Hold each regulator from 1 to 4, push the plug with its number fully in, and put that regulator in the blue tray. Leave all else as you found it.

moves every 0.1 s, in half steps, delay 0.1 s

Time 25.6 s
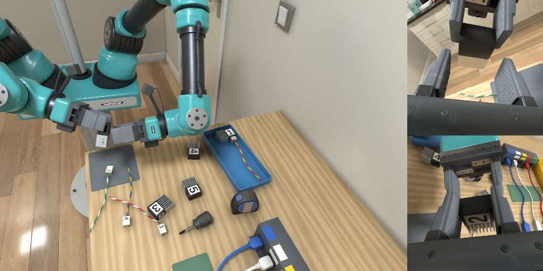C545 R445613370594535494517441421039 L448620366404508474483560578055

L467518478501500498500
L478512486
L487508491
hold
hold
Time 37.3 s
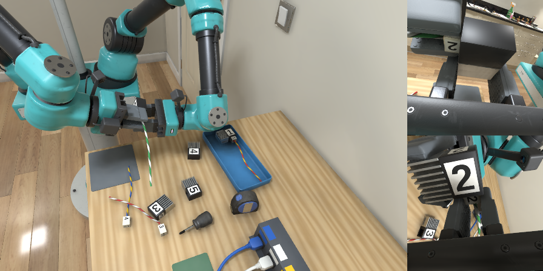C545 R469608370582545535547412501017 L459615378404488476478489597039

hold
R500502497
R500502500500500500510 L500500500
R500502500500500500509 L500500500500500500500
L500498500500500500500
hold
R497500498 L500500500500500497500
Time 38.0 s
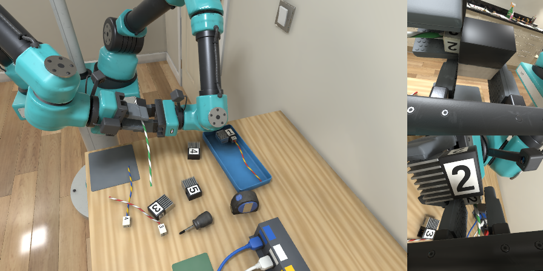C545 R469608370582545535547412502025 L459615378404488476478489597039

R487494491 L503502500503500485500
R473488483497498500500 L507506500509500472500
R462482474490486500500 L518510503514500458500
R458482469478472499500 L531514508516500447500
R464492464464454498500 L546514512517500443500
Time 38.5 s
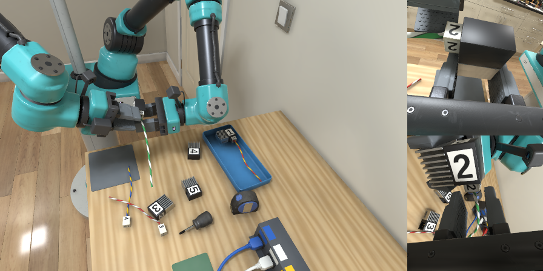C545 R464606366581546537547412506026 L461617378403508476476488596039

R482510464454440498540 L557516514517502443500
R500530460450434500540 L571520515518502441500
R515542456448434499538 L577520517517500443500
R528558456448432499500 L585522520517500443500
R536568457448432499500 L591524522518500441500
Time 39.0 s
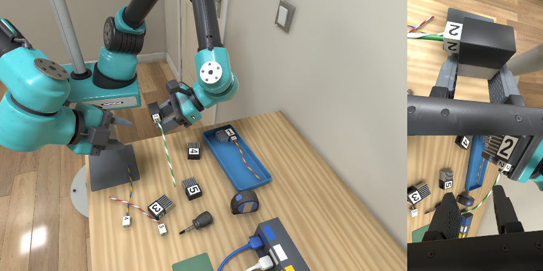C545 R460610356557563552527426561048 L478621382421559482469487594039

R545578456448432499500 L596526521518500441500
R546582457448434499500 L596526521519502444500
R548590461447432498500 L598528522520502443500
R544590463447432498500 L594530524518500441500
R540588470448434499500 L589532524518500441500
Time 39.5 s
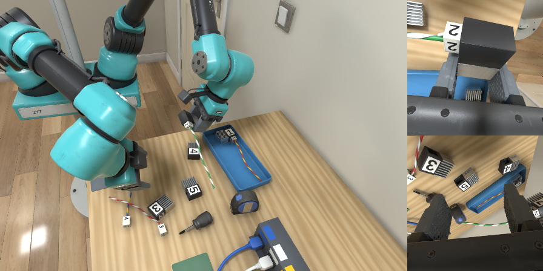C545 R470630344527587542475464590068 L503628388462592496463489592039

R531586475448436499500 L588532522518502441500
R522568484457446498500 L580534519519502440500
R512546491468460499500 L570536517518500441500
R504522495483478500500 L555538513517500443500
R503506500 L545538513519502444500
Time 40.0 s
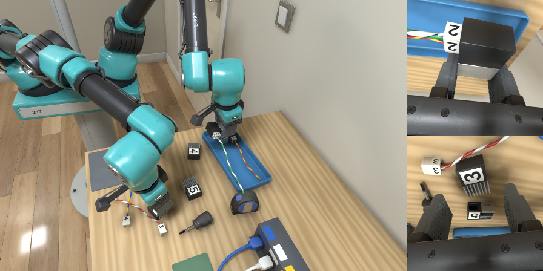C545 R477650338512598513430499571068 L527637394519597514458495591039

L527532510514502453500
L514526505511502466500
L503514502506500482500
L502506501502500494500
hold
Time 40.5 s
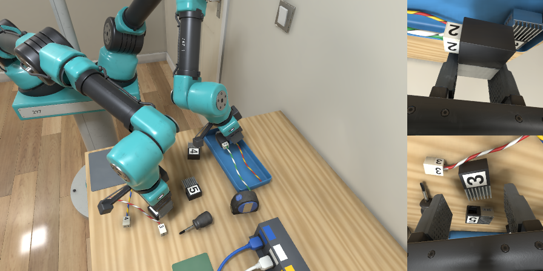C545 R477650338512598512429500570068 L532644395548585523458499591039

hold
L509512492
L516524485498498499500
L511532488
R500504503500500500497 L502532497
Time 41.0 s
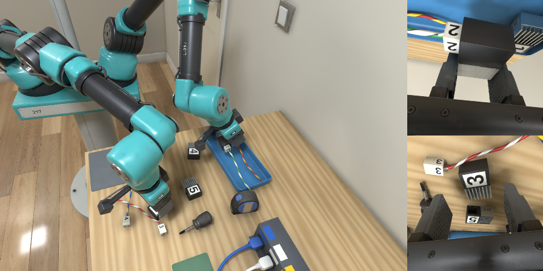C545 R477650338512598512429500570068 L534646394548585523457500590039

R509526512 L500536500
R519548521500500500495 L499540502
R519554524 L496532509
R516542519500498500500 L493520517
R512528511 L495510514499500502500
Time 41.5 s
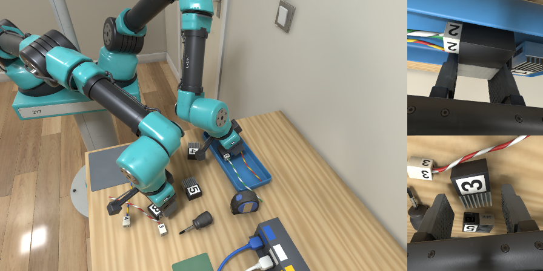C545 R480658342512598512429500570062 L534656394549584523457501590039

R508516506 L496506505
R503506502
L500500500
hold
R498502499500500500460 L500500500500500500510
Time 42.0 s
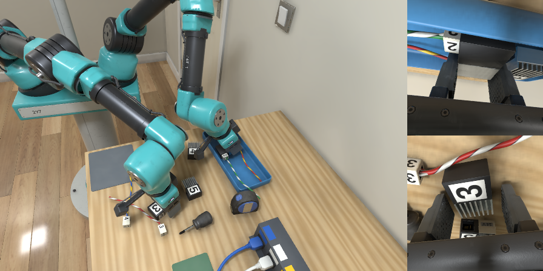C545 R482662343512598513428500570062 L534657396548585522457501590039

R498500499500500500460 L500500500501500498506
R500500500500500500460
R500500500500500500460 L500500500500500500500
R500500500500500500460
R500500500500500500490
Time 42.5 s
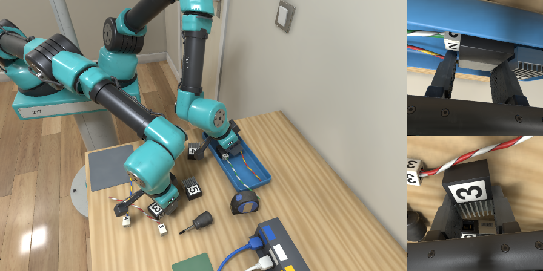C545 R482662343512598513428500570040 L534657396548585522457501590045

R500500500500500500490
R500500500500500500490
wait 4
R500484500
R500466500499500502500
R496448499492498504500
R491438498481496509500 L500498500
R474434501469492515500 L498488499
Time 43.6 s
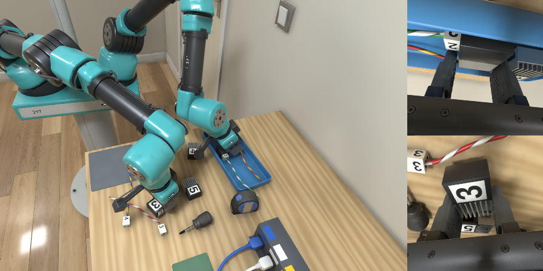C545 R481656343511599510428501569039 L534657396548585522457501590045

R459436505461488519500 L497476498
R445438507459488519500 L494466498502504501500
R436448510460490520500 L494462498506512505500
R423450513459490519500 L492458494511522508500
R418456517459488519500 L488464489520542517500
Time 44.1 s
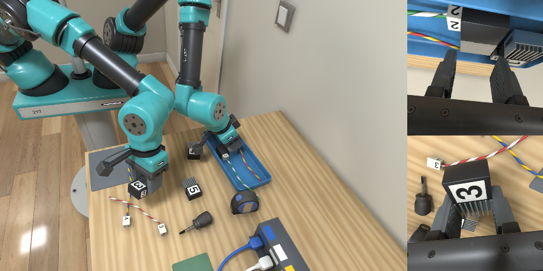C545 R469640344496597477421511560039 L533650395548585522461498592045

R409460520457488521500 L486470485528562523495
R406470520455488524500 L483476480533572527500
R407480518452486524500 L477478473533574527500
R415498514449486525500 L473480465531576525500
R430514511451486523500 L468482459531580525500
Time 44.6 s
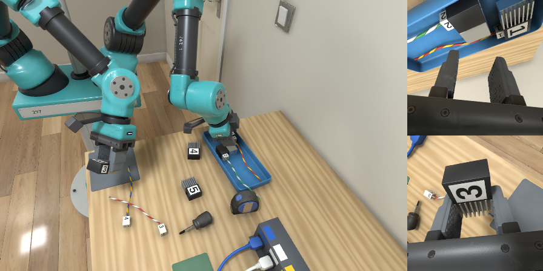C545 R443630349482574435411516543039 L527642390541589519525470592040

R454524508455486521500 L463486453531584525500
R479526502467490515500 L461488449528582526500
R493520500480494510500 L457492444527582525500
L454494441527584525500
L453496438525586523500
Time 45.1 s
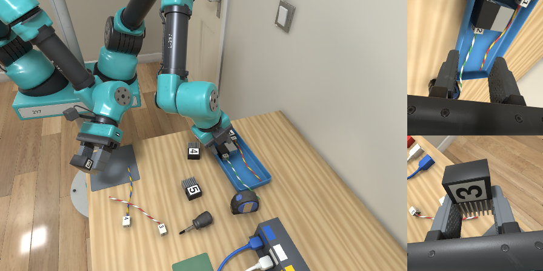C545 R434635351480548414405514529039 L518639377533593515582463544040

L453498436523586522500
L450500433521586523500
L450504436519586521500
L451506434517588520500
L451508434515588521500
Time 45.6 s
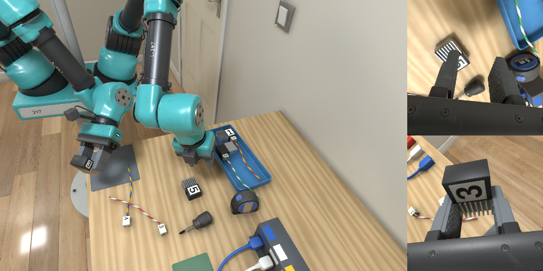C545 R434635351480547414405514529039 L505638360525596512591481463040

L451512434513590519500
L453512438511588518500
L455516440511590518500
L459516445510588517500
L462520450508590516500
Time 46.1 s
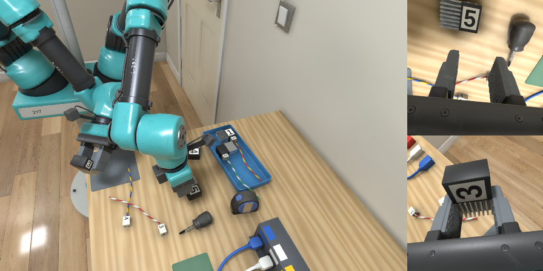C545 R434635351480547414405514529039 L492641343516598508534502406040

L464522454505590516500
L468524456504590515500
L474526464502588514500
L479528472501590513500
L483530480498590513500
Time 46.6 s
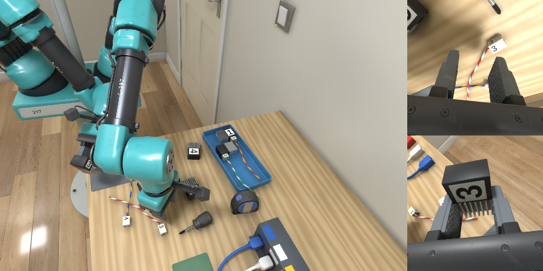C545 R434635351480547414405514529039 L483647330507600504452507412040

L488526486497578510500
L495522494497558508500
L497512498499534504500
L500504500499512502500
hold
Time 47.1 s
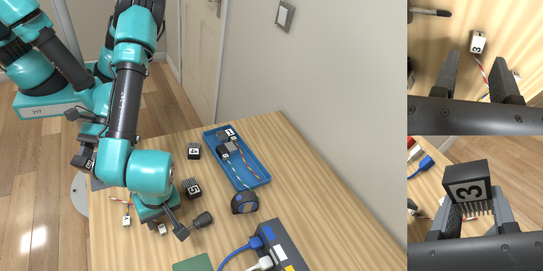C545 R434635351480547414405514529039 L480654327500600501410500456040

hold
L500518503500502500495
L501536506500502500490
L500538507500502500500
L496528505
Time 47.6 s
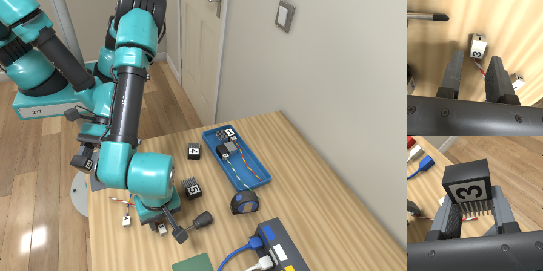C545 R434635351480547414405514529039 L480658328500600500409500458030

L498520503
L499512502
hold
L500502500
L500500500500500500470
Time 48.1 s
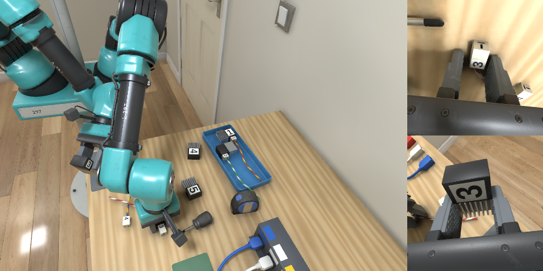C545 R434635351480547414405514529039 L480662328500600500409500459030

hold
hold
hold
hold
hold
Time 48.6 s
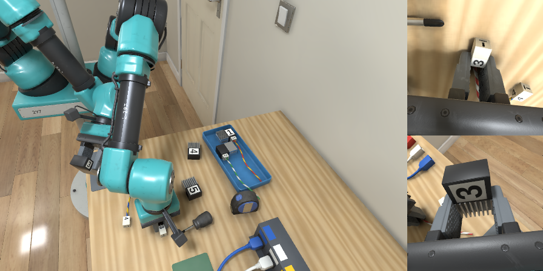C545 R434635351480547414405514529039 L480662328500600500409500459015

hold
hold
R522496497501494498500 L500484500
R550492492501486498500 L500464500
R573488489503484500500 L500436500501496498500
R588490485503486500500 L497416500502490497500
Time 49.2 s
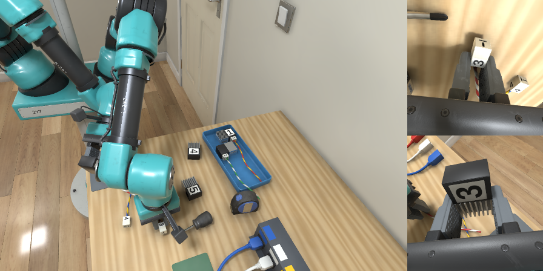C545 R444634349487549414403514522039 L480655328500600500409500458015

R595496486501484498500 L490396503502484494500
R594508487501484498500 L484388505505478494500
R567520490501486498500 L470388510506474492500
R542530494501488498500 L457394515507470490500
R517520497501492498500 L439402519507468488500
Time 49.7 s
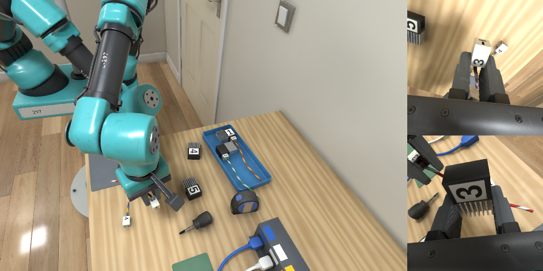C545 R463636346497550413402514511039 L475628330506600504419507442015

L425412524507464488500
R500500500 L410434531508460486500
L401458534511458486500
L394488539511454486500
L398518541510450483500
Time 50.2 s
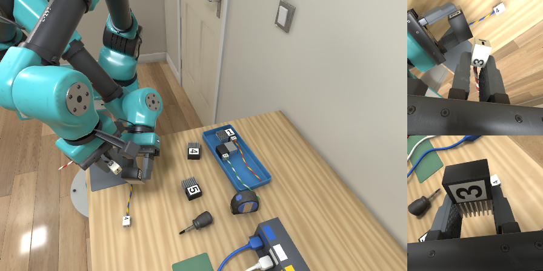C545 R464638346500550414401515509039 L452610338515598515446520418015

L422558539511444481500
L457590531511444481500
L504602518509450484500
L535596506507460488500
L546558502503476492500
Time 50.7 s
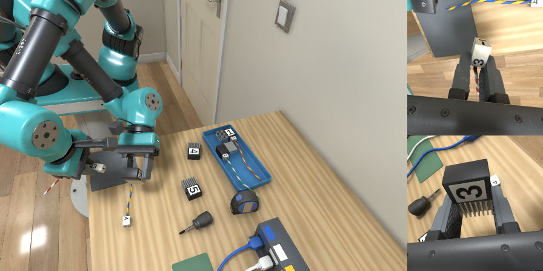C545 R464638346500550414401515509039 L442632346519593533498534406015

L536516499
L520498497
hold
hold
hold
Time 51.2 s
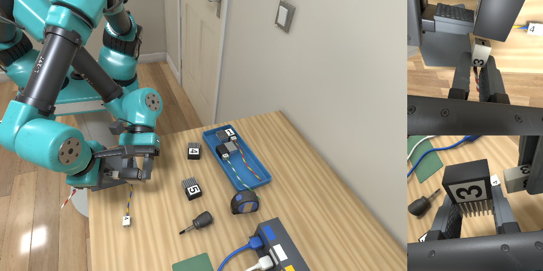C545 R464638346500550414401515509039 L447634345519592534502534406015

hold
L508494499499504487500
L515490496498508476500
L512492497499506482500
L508496499
L507498500498502499500
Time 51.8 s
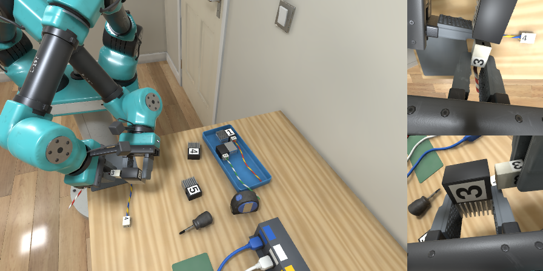C545 R464638346500550414401515509039 L449633345531590532502533406015

L506500499
L506500499500500500500
L506500499
R497500500 L508498499
R496500499500502500500 L508498499
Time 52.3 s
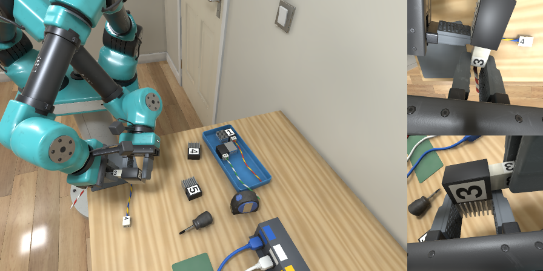C545 R464638346500550414401515509039 L451633345531590532502533406015

L507500500
hold
hold
R493500500 L508500499500500497500
R490500500500504497500 L511498498
R490502500 L514498498
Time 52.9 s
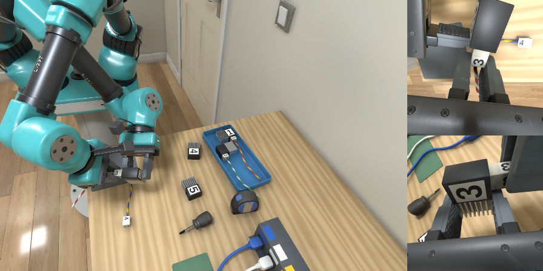C545 R464638346500550414401514509039 L451632345531590532502533405015

R488502499501506498500 L517498497
R486504499 L518498499
R484504501501508496500 L521498498
R483504500 L523498499
L524498498500502497500
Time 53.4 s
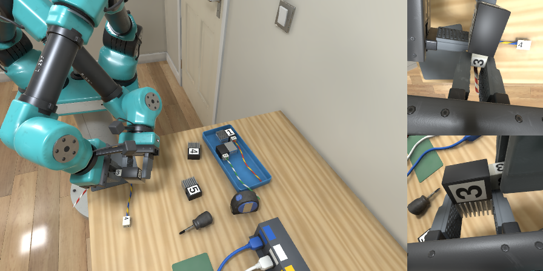C545 R464638346500551414401514508039 L452632345531590532502533406015

R481504499 L522498497
R481504499 L522498497
hold
hold
R480504500501512496500
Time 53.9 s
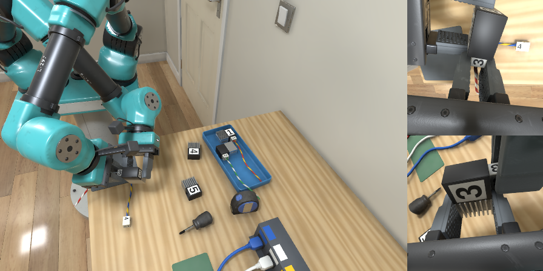C545 R464638346501551414401515508039 L453632344530590532502533406015

hold
L518500499
R486504499501508498500 L514500498
R492504497500506500500 L508502499
R497502498500504500500 L503502500500500497500
R500500500500500500500 L499502502500498500500
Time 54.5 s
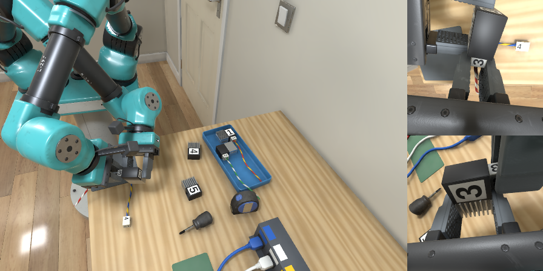C545 R464638346500550414402515508039 L453632344531590531501533406015

R501500498 L497500500
L497502500
R501500498500500503500
hold
hold
L499500502
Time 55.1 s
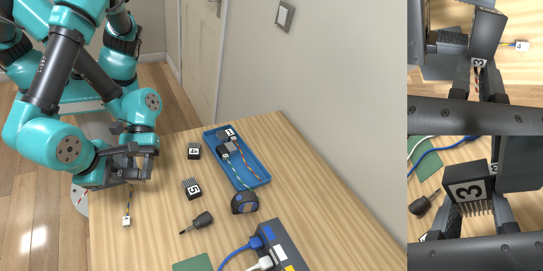C545 R464638346500551414401515509039 L453632344531590532501533406015

R500498500500500500500 L500500503501500498510
L500500503500500497509
R498500499
hold
L498498499
L492488494
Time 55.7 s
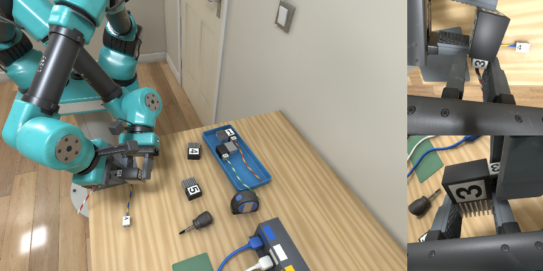C545 R464638346500551414401515509039 L453632345532590531502532405024

L484472491500498503500
L477450488500496507500
L475432487499492514500
L478410489500484527500
L486396495500476540540
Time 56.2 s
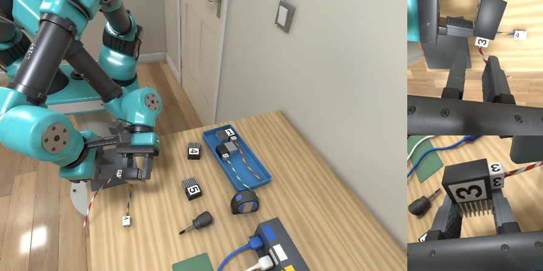C545 R464638346500551414401515509039 L449622342526591532503532405024

L499398504499472549540
R500500500503500500500 L515406513501470553540
R503500502513496492500 L531422523501470553540
R505498504526490485500 L541438528501468553537
R504492508541484478500 L552452534500468554500
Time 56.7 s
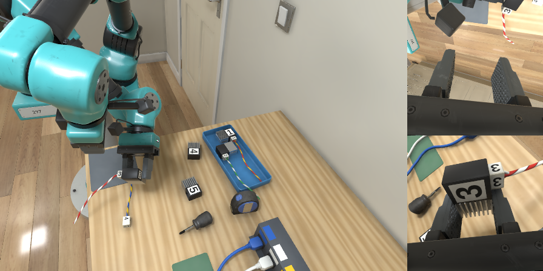C545 R465638346502554416402517508039 L450597344477592532512535407053

R504486511552480474500 L561466535498470553500
R505476514553480472500 L566478539499470552500
R504470515550482472500 L563490539500470550500
R505470514541484478500 L557500534501474543500
R504474511529488484500 L551508528500478537500
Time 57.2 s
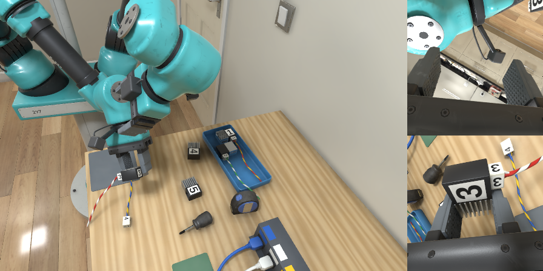C545 R466634349530581449407537505039 L466589354430569518519542411081

R501480508521492488500 L545512526501480536500
R501482506517494490500 L545516526500480537500
R501484506516494492500 L545522526499478539500
R501486508518494493500 L544526525500476540500
R501484508519494491500 L535530521500476540500
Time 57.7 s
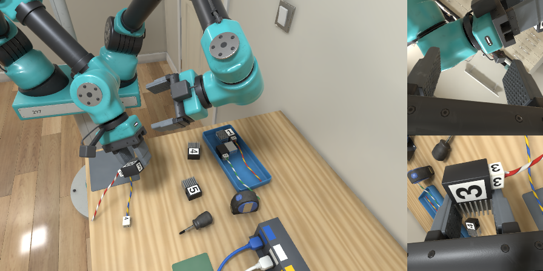C545 R466628351543585469412547506039 L478592361409541501521548415081

R501484508519494491500 L528534516499478539500
R501482508520492490500 L519536511500478537500
R502476511524490488500 L510540507500478537500
R502472511528490486500 L503542502500478537500
R502466514535486483500 L492544497500478537500
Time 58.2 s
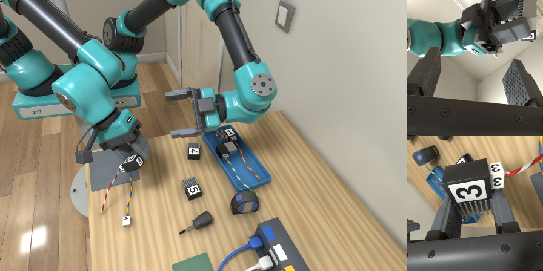C545 R467623354553584488417554509039 L485602365402505480519556419081

R503460517544482478500 L477550488500476540500
R501452518552480474500 L469544485499480534500
R500452517554480470500 L471520486499490519500
R499454514557478467500 L477502491
R499462514558478468500 L488496496
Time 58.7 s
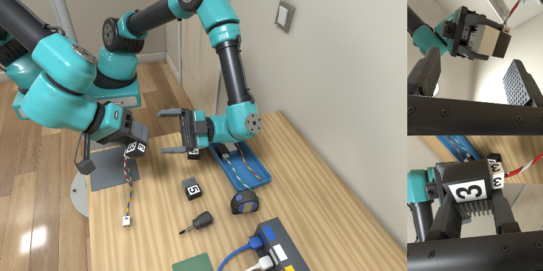C545 R468611359570563533429566524039 L478612362410476464515560422081

R499472512552480474500 L496498499501500498500
R498482506541484478500
R496492502526490485500 L500500500
R497500500512496494500
R497500500506498499500
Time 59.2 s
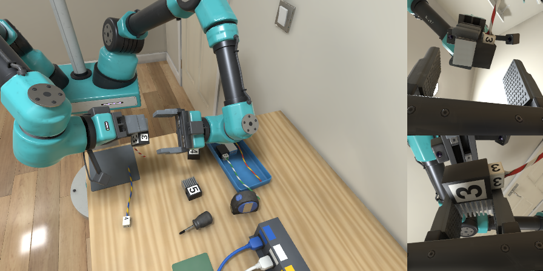C545 R468605361573532560438568539039 L477611362410477463516561422081

hold
R500502500500500500500
hold
R500500500
hold
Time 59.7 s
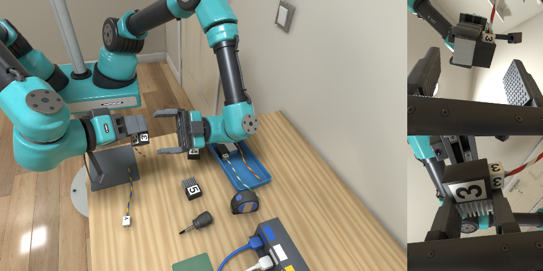C545 R468605361573531561438568540039 L477611362410477464516561422081

L498500499500500500496
L480494490
L460486483497500500493
L457484481
L466488485
L476492489
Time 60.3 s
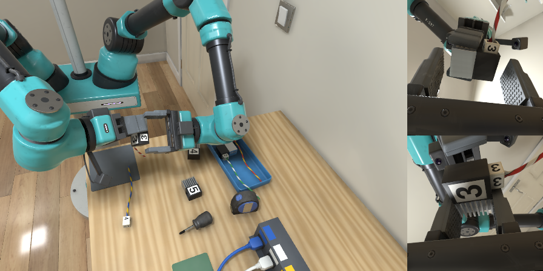C545 R468605361573531561438568540039 L470609359410476464516560421074

L485496494
L492498497
hold
hold
L501500498500500500460
L501500498500500500460
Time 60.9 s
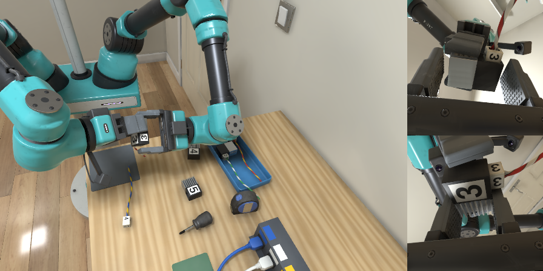C545 R468605361573531561438568540039 L467608358410476464516560421074

L500500500500500500460
L500500500500500500460
L500500500500500500490
L500500500500500500490
L500500500500500500490
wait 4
R500500500500500500510
hold
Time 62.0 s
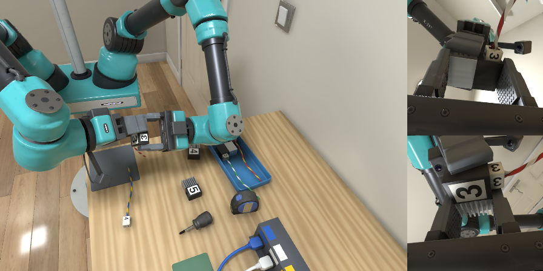C545 R468605361573531561438568540039 L467608357410476464516560421059

hold
hold
R494498495 L500502500498502493500
R483494485 L500504503491502478500
R469488475498500503500 L505506504484504461500
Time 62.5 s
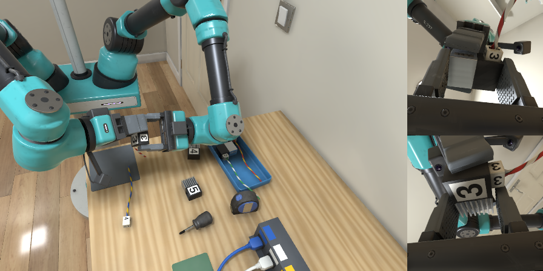C545 R467605361573531561438568540049 L467608357409477464516559421059

R461486469492500507500 L512506507480506446500
R464492468481502513500 L523504509476506438500
R477504481464506526500 L533498512473506435500
R494518495452508534519 L542494514473510435500
R508530509447506538500 L550490517475512437500
